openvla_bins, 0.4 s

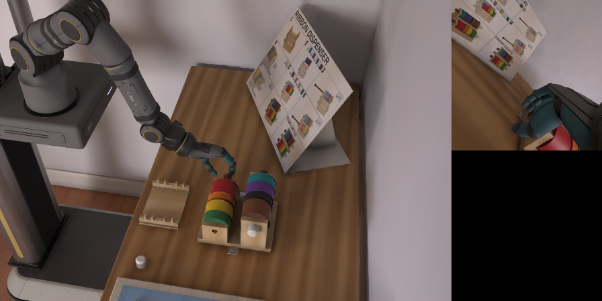R -9 54 1354, 34 71 61, 92 -13 -36, 32, tips 13 17 105, 18 62 105, 3 62 105. Base. Camera 1024, 0 -71 -70

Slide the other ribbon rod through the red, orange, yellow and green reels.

126 134 123 128 128 128 105 128 128 128 128 128 128 128 128 128 128 128 128
